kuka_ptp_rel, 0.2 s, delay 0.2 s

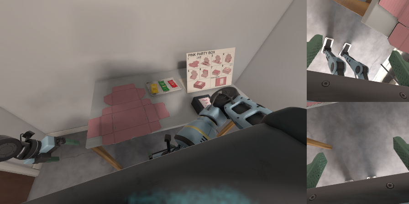R joints 80 26 -125 133 12 -94 123, 289 -115 823, 57 0 -82, 0 -100 1, 110. L joints 42 67 -47 110 80 -63 47, 405 321 868, 14 -36 -92, 23 -89 39, 110. Torso joints 492. Base. Head -17 49. Camera 122 -23 1413, 63 -19 -75, -30 -96 0

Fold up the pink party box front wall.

R: PTP_REL {A1 -0.06, A2 -0.03, A3 -0.03, A4 -0.04, A5 -0.02, A6 0.01, A7 0.02}
L: PTP_REL {A1 7.29, A2 -7.74, A3 -7.41, A4 -3.15, A5 -1.71, A6 0.34, A7 4.27}
